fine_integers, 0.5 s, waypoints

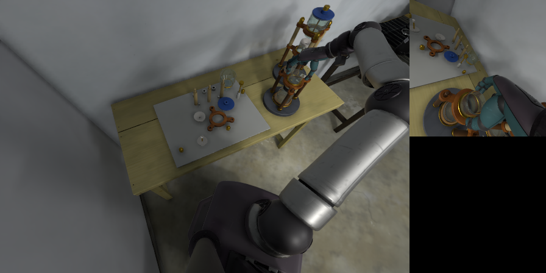R 702 -1 198, 2 -1 -100, 18 98 0, 67, tips 15 6 125, 24 88 125, 6 87 125, -10 41 61, -22 41 55. Camera 2 176 749, 42 16 -89, 36 -93 0
70223,-65,19798,2747,31072,-56,6671,1540,579,12456,2372,8751,12509,626,8749,12542,-974,4124,6083,-2188,4053,5484

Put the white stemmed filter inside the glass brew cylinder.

70180,-25,22296,2750,31070,-54,6669,1547,600,12459,2368,8726,12509,623,8747,12538,-968,4101,6481,-2126,3841,5916
